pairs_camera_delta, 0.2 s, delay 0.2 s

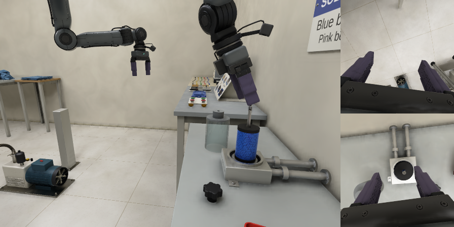R 197 -45 492, 42 88 21, -8 26 -96, 69. L -166 -231 1108, 3 97 23, -63 20 -75, 94. Base. Camera 297, 0 -96 -27

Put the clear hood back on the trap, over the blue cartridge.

R: position x=-20 y=-29 z=+65 rotation rx=+0.0 ry=-6.8 rz=+1.0 grip=-1 | L: position x=+0 y=+0 z=+0
